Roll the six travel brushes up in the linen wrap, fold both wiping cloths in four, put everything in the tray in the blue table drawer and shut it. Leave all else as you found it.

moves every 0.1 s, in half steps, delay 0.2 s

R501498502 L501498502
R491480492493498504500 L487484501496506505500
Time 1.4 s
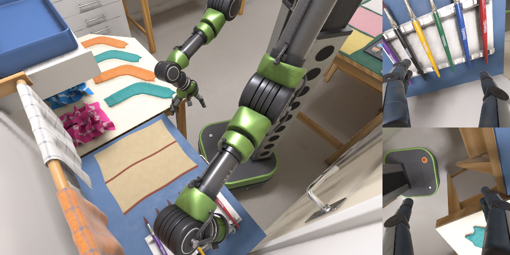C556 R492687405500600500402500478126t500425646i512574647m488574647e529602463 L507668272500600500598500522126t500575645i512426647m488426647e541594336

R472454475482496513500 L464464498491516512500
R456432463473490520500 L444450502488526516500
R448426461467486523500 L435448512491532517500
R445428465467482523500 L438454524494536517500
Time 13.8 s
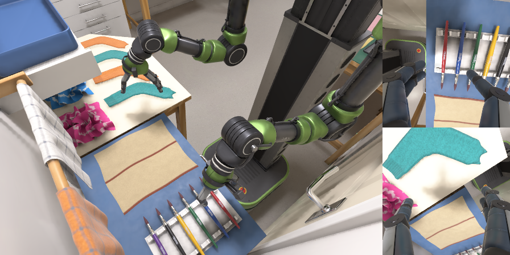C556 R447655403500600500600500510126t500425646i512574647m488574647e536634437 L515662301507599490419500441076t500547646i512454647m488454647e602634348

L503510502t500488500i500512500m500512500
L503510502t500488500i500512500m500512500
L504508501i500508500m500508500
L504508501t500495499i500504499m500504499
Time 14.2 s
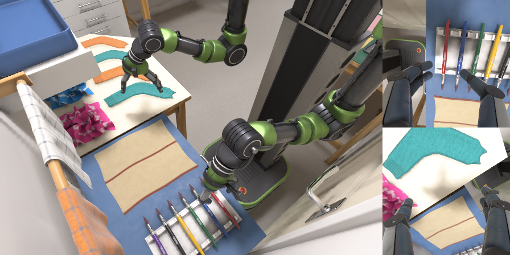C556 R447654403500600500600500510126t500425646i512574647m488574647e536634437 L516664302507599491419500441049t500533646i512468647m488468647e603634348

L504508501t500496500i500504500m500504500
L503510502t500496499i500503499m500503499
L503510502t500493498i500505499m500505499
L503508502t500498500i500501500m500501500
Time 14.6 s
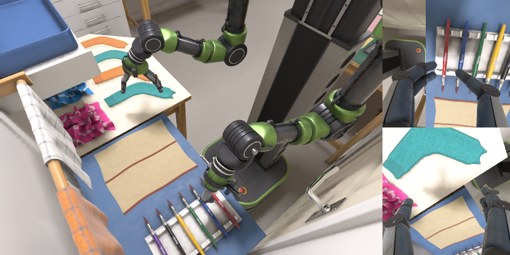C556 R447655403500600500600500510126t500425646i512574647m488574647e536634437 L516666302507599491419500441035t500526646i512475647m488475647e603634348

L504508501t500496499i500503499m500503499
L504508501t500500501i500500501m500500501
L504510501502500501500t500502501
L503510502
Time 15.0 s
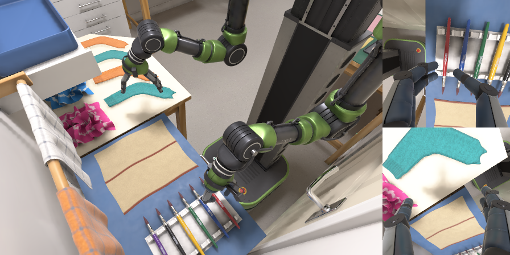C556 R447655403500600500600500510126t500425646i512574647m488574647e536634437 L516668302507599491419500441027t500521645i512478646m488478646e604634349

L503510502
L502508501
L503508500
L503508500
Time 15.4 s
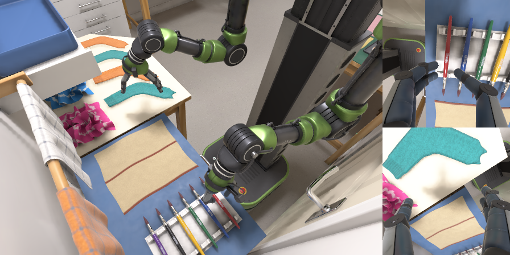C556 R447655403500600500600500510126t500425646i512574647m488574647e536634437 L517670302507599492419500441030t500524646i512477647m488477647e605634349

L504508501
L503508502
L503508502
L503506502
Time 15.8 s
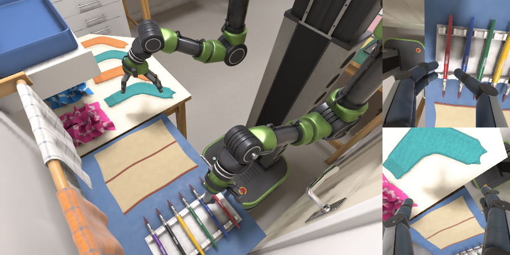C556 R447655403500600500600500510126t500425646i512574647m488574647e536634437 L517671302506599492419500441030t500524646i512477647m488477647e606634349

L504504501
L503502500
hold
L502500501
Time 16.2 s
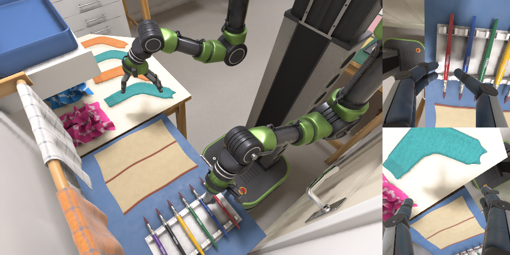C556 R447655403500600500600500510126t500425646i512574647m488574647e536634437 L517672302506599492419500441030t500524646i512477647m488477647e606634350

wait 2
L502502501
L502506501
L503514500
L503518500
L503522500
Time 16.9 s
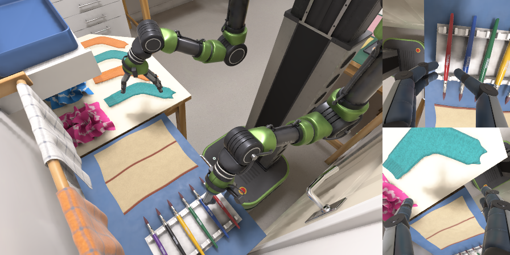C556 R447655403500600500600500510126t500425646i512574647m488574647e536634437 L517673302506599492419500441030t500524646i512477647m488477647e606634350

L503522500
L503522500
L503520500
L502518501
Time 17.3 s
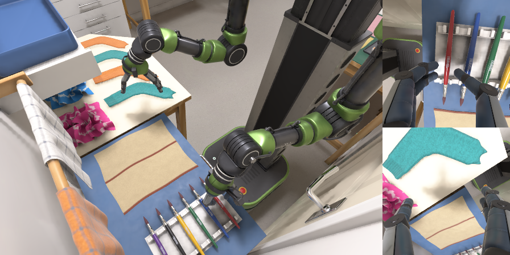C556 R447655403500600500600500510126t500425646i512574647m488574647e536634437 L518677302507599492419500442030t500524646i512477647m488477647e607634350

L502512501
L500506500
hold
hold
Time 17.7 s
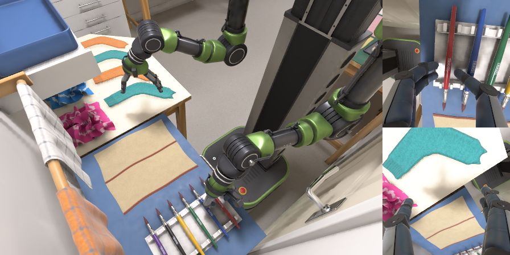C556 R447655403500600500600500510126t500425646i512574647m488574647e536634437 L518680302507599492419500441030t500524646i512477647m488477647e608634350

hold
Lt500495500i500505500m500505500
Lt500494500i500506500m500506500
Lt500494500i500506500m500506500
Lt500494500i500506500m500506500
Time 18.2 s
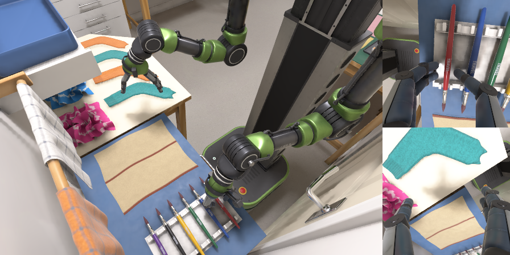C556 R447655403500600500600500510126t500425646i512574647m488574647e536634437 L518681302506599492419500441023t500520646i512480647m488480647e608634350

Lt500494500i500506500m500506500
Lt500494500i500506500m500506500
Lt500494500i500506500m500506500
Lt500499499i500501499m500502499
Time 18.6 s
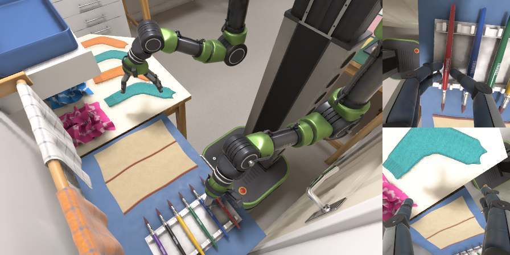C556 R447655403500600500600500510126t500425646i512574647m488574647e536634437 L518681302506599492419500441011t500514646i512486647m488486647e608634350

Lt500495498i500504498m500504498
Lt500491496i500507497m500507497
Lt500488495i500509497m500509497
hold
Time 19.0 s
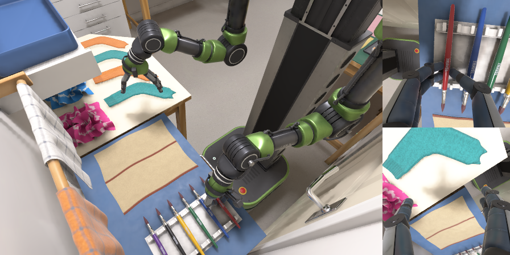C556 R447655403500600500600500510126t500425646i512574647m488574647e536634437 L518681302506599492419500441009t500513646i512488647m488488647e608634350

Lm500509496
Li500509496
hold
hold
